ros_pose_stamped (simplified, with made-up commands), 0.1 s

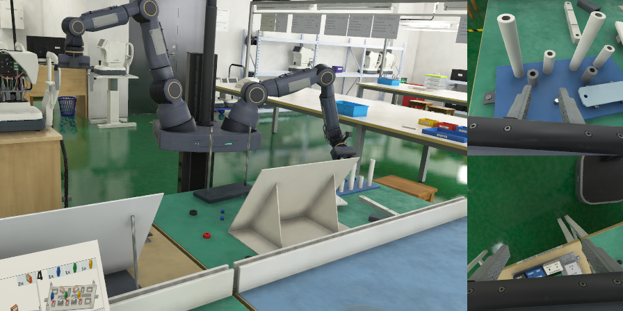R 182 -566 1151, 0 0 -100, 0 100 0, 110. L 230 657 817, 80 6 -60, 8 -100 0, 40. Base. Camera 1974 -493 1389, -92 30 -26, 29 95 7
right_pose: {position: {x: 0.1817, y: -0.5658, z: 1.1506}, orientation: {x: 0.000, y: -1.000, z: 0.000, w: 0.001}}
right_gripper: {position: 0.1100}
left_pose: {position: {x: 0.2296, y: 0.6566, z: 0.8175}, orientation: {x: -0.895, y: -0.035, z: -0.445, w: 0.016}}
left_gripper: {position: 0.0404}
base: {forward: 0.0000, left: 0.0000, turn_left: 0.000}

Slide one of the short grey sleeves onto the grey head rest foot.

right_pose: {position: {x: 0.1819, y: -0.5657, z: 1.1506}, orientation: {x: 0.000, y: -1.000, z: 0.000, w: 0.001}}
left_pose: {position: {x: 0.2269, y: 0.6644, z: 0.8130}, orientation: {x: -0.872, y: -0.087, z: -0.478, w: 0.048}}
base: {forward: 0.0000, left: -0.0001, turn_left: 0.000}
